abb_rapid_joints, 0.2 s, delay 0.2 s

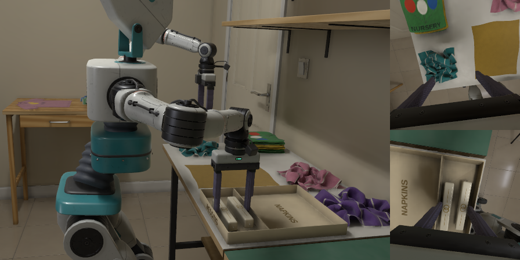R joints 93 77 -100 128 -94 83 -38, 341 -316 38, 0 0 -100, -100 0 0, 81. L joints -29 133 36 111 124 -77 41, 406 282 198, 0 0 -100, 0 -100 0, 128. Torso joints 307. Base. Camera -30 -1318 513, 23 94 -23, 97 -23 5
T_ROB_R: MoveAbsJ [92.6,76.6,-100.3,128.3,-94.3,83.5,-38.1], vmax, fine, tool0;
T_ROB_R: g_MoveTo 81.0;
T_ROB_L: MoveAbsJ [-29.4,132.7,36.0,110.7,124.0,-76.8,40.5], vmax, fine, tool0;
T_ROB_L: g_MoveTo 128.0;
Set_torso [307.0];
Set_base [0.0,0.0,0.0];

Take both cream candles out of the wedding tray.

T_ROB_R: MoveAbsJ [91.4,76.3,-100.9,128.0,-95.6,82.2,-37.9], vmax, fine, tool0;
T_ROB_R: g_MoveTo 80.9;
